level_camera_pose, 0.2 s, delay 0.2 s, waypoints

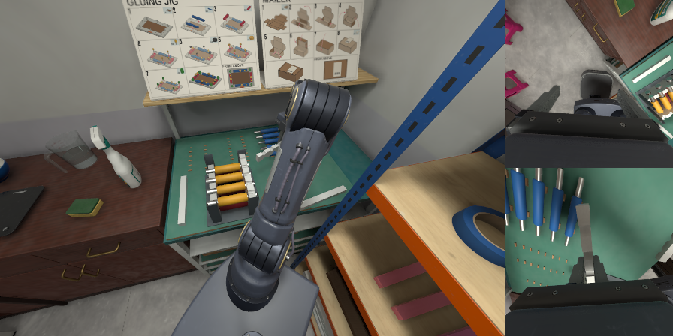R 130 483 566, -19 98 -2, 60 10 -79, 16. L -490 247 56, 0 100 0, 53 0 85, 110. Base. Head -58 49. Camera 638, 0 75 66, 100 0 0
R533621392481598498560510421016 L377562264500600500553500585110 B500500500 E500500

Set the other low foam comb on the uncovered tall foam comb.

R514615381484598492581508442014 B500500501 E501499
